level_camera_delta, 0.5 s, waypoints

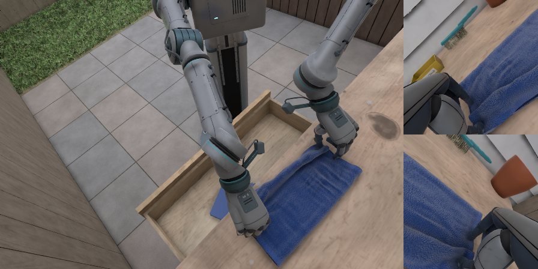R 15 621 152, -11 99 -6, 47 0 -88, 15, tips 15 24 122, 15 72 123, 6 36 85, -8 31 77, -18 32 69. L 239 621 331, 1 100 -1, -56 1 83, 16, tips 15 -24 122, 15 -73 122, 7 -37 86, -9 -32 78, -18 -32 70. Camera 799, -14 82 56, 99 17 0

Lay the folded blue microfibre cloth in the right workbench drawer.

R501502501500500500498t500500500i500500500m500500500r500500499l500501501 L499503498500500500501t500501500i500500501m500501498r500501497l501500499
